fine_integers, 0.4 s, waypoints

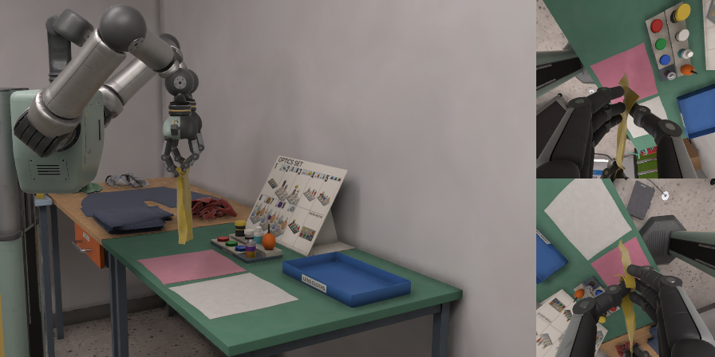R 387 -90 310, 0 1 -100, -100 0 0, 0, tips 0 -2 140, 23 11 147, 0 14 149, -23 12 146. L 388 97 309, 1 -5 -100, 100 -1 1, 0, tips 0 10 145, 23 -11 146, 0 -8 142, -23 -11 146. Base. Camera 547 -1744 566, 5 98 -17, 100 -5 0
38727,-9032,30993,-22124,22224,70,0,0,-160,14050,2303,1123,14703,0,1372,14934,-2303,1150,14634,38794,9749,30943,22012,21839,-496,0,0,1012,14461,2303,-1125,14646,0,-756,14244,-2303,-1108,14635,0,0,0

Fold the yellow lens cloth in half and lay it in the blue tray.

38856,-9262,30926,-22116,22238,85,0,0,178,13878,2303,1112,14699,0,218,14490,-2303,1049,14661,38922,9547,30917,22022,21843,-492,0,0,428,14166,2303,-1155,14615,0,285,13741,-2303,-1133,14604,-14,33,4
